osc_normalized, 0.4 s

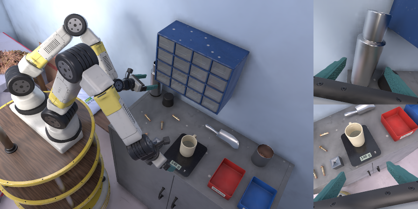R 239 -628 188, 49 -11 -87, -22 -98 0, 110. L 637 -235 135, 90 -22 -38, -24 -97 0, 102. Camera -236 -893 1152, 55 38 -75, 61 -79 5

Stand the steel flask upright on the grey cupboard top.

[0.000, 0.000, 0.000, 0.000, 0.000, 0.000, -1.00, -0.307, 0.078, 0.131, 0.000, 0.000, -0.004, -0.91]
